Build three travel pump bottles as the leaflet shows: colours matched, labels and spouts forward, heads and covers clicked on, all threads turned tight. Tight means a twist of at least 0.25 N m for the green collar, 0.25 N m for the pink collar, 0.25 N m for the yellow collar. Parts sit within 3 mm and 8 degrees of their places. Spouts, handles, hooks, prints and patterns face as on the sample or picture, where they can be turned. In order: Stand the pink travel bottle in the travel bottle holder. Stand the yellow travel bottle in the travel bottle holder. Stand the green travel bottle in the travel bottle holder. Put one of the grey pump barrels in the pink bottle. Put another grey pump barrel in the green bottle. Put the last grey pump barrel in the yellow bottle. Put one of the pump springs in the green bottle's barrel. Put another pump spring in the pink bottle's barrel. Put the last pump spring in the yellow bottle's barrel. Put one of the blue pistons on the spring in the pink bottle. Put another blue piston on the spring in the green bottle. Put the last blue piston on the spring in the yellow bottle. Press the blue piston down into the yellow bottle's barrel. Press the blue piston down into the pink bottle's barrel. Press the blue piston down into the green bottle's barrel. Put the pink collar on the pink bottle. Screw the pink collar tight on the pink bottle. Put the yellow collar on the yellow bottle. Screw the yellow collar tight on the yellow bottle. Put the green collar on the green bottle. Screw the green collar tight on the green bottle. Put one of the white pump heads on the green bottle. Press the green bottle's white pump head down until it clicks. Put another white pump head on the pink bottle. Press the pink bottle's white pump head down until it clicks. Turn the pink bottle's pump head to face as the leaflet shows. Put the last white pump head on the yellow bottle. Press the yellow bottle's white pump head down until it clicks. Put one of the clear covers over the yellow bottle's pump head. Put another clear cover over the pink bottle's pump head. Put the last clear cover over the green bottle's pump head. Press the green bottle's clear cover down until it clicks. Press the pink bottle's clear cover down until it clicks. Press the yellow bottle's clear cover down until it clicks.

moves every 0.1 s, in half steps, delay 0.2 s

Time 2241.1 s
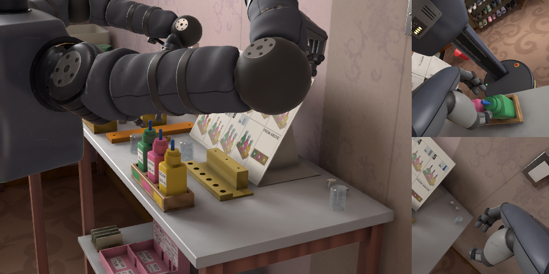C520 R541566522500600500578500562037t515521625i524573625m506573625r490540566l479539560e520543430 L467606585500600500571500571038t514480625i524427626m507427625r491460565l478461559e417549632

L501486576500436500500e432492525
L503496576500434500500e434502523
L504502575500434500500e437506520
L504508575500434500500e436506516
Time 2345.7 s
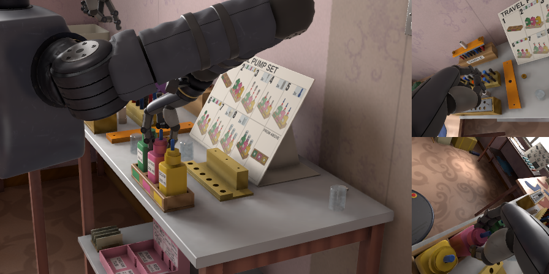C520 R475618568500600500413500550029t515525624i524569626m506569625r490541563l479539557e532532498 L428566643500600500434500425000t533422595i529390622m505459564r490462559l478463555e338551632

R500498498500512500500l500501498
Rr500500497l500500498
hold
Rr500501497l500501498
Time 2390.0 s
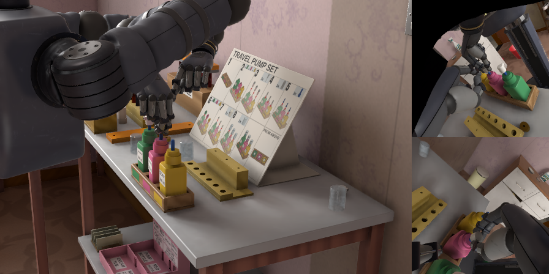C520 R474608568501600498552497414009t516533624i523559626m506554624r490543556l478542551e509534537 L488603603490593464523538590000t533422595i529390621m505459564r490462559l478463555e426564628

R500500500500472500500
Rt501515495m500499500
hold
hold
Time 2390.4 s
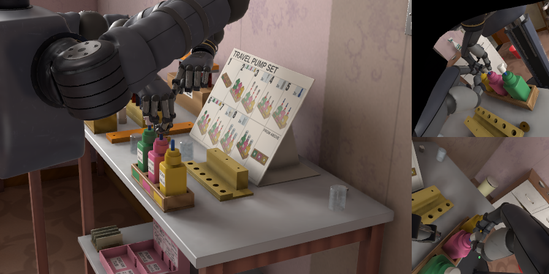C520 R474608568501600498567497425009t516533624i523559626m506554624r490543556l478542551e508533538 L488603603490593464523538590000t533422595i529390621m505459564r490462559l478463555e426564628

hold
Rt501507498i499493498
Rt501500500i500499500m500499500
Rt500499500i500502500m500502500
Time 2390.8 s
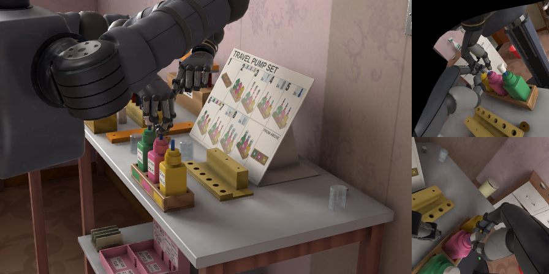C520 R474608568502600498567497426009t515533624i523559626m506555625r490543556l478542551e508533538 L488603603490593464523538590000t533422595i529390621m505459564r490462559l478463555e426564628

Rt500498500i500503500m500503500
Rt500497500i499504500m500505500
Rt500493500i500507499m500512500r500499502l500500501
Ri500507499m500511500r500498506l501498505
Rr500499504l500499503
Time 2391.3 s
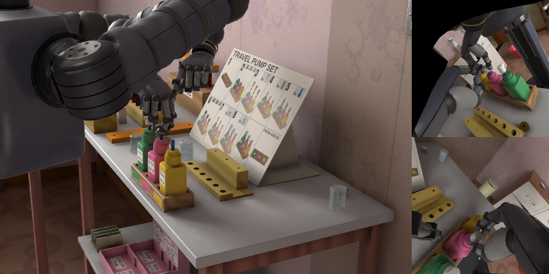C520 R474608568502600498567497426015t515530624i523563626m506558625r490543556l478542551e508533538 L488603603490593464523538590000t533422595i529390621m505459564r490462559l478463555e426564628

Ri501502500r500497504l501498505
Rr500498504l501499504
R500494498r500499505
R500480498r500500502e494474493
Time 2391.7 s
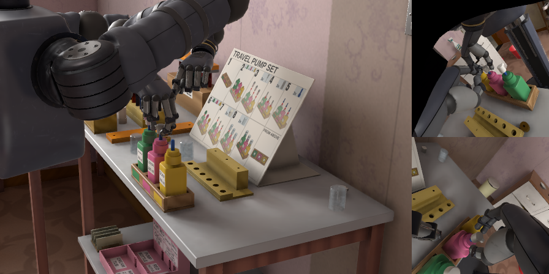C520 R474608568502600498567497426030t515524624i523570625m506569625r490541561l478540555e508533538 L488603603490593464523538590000t533422595i529390621m505459564r490462559l478463555e426564628

R500470500r500501502l500500501e485456491
R500466500e485456489
R500474500r500500501
R500488500
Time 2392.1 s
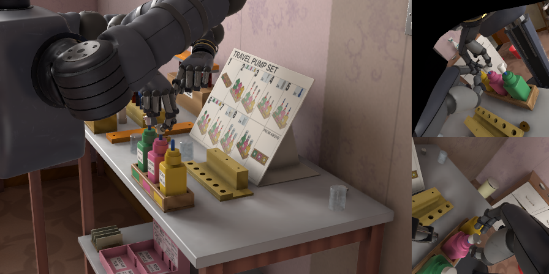C520 R475604568501600498567498426030t515524624i524570625m506569625r490540565l479539559e507528536 L488603603490593464523538590000t533422595i529390621m505459564r490462559l478463555e426564628

hold
hold
hold
R493486504500492500500t500503500i500499500m500499500e500502502 L491484504503490503500e479484516
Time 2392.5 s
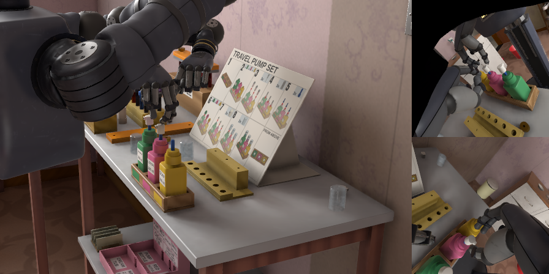C520 R475601568501600498567498426030t515524624i524570625m506569625r490540566l478539559e506525535 L488603603490593464523538590000t533422595i529390621m505459564r490462559l478463555e426564628

R493474506501482498500t500508498i499496499m500497499r500500498l501500499e496490499 L481468513506476509500e454474532
R522480505501464496500t500503500i500499500m500499500r500500499l501500500e492462484 L465462523509460512500e421470547
R558494500500448494500t500498500r500500501e507452461 L452466529512446516500e398470553
R583506494499440494500i500501501r500500501l500500501e532470447 L448470532513440517500e384470548
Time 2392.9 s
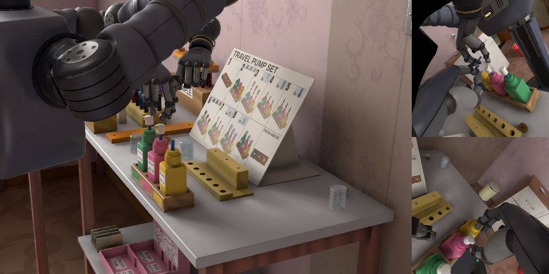C520 R474598569502600498572498430025t515527624i524568625m506568625r490540566l479539559e505524535 L486600604490593465515536592000t533422595i529390621m505459564r490462559l478463555e422561631

R595516491497436495500e548490438 L450474531513438517500e386470537
R600522489497436495500e557500430 L453480533515438517500e387470526
R600524489499438494500e557504424 L451482533515438517500e388470516
R597526490499438494500e563518414 L448482532512436516500e390470507
